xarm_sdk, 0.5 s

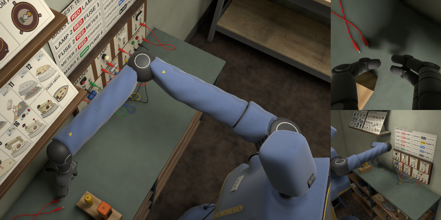R 808 121 65, 7 7 -99, 28 -96 -5, 23, tips 0 -23 159, 15 22 160, -15 22 160. Base. Camera 353 367 1489, 12 -47 -87, -92 -37 7
arm.set_servo_cartesian([808.3, 120.8, 65.1, -177.2, -5.1, 16.1])
arm.set_gripper_position(126)
arm.move_thumb(0.0, -23.4, 158.5)
arm.move_index(15.2, 21.9, 160.2)
arm.move_middle(-15.2, 21.6, 159.8)
base.move(0.0, 0.0, 0.0)

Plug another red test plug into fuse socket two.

arm.set_servo_cartesian([825.0, 187.5, 57.3, -179.3, -1.0, 40.2])
arm.set_gripper_position(129)
arm.move_thumb(0.0, -24.2, 158.6)
arm.move_index(15.2, 22.6, 159.6)
arm.move_middle(-15.2, 21.7, 159.8)
